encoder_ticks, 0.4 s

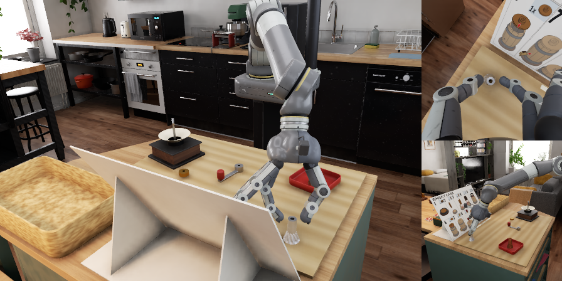R joints -27 59 15 55 -36 49 91, 777 458 80, 41 19 -89, 52 -85 5, 33, tips 0 -30 176, 30 124 157, 0 27 178, -30 125 157. Torso joints 787. Base. Camera 1361 703 534, -72 -56 -41, -59 80 -6
1743,2719,2219,2669,1634,2608,3080,33,0,-30,176,30,124,157,0,27,178,-30,125,157,787,0,0,2048

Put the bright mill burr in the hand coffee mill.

1740,2727,2214,2679,1636,2587,3093,21,0,-24,176,30,125,157,0,19,178,-30,124,157,787,0,0,2048
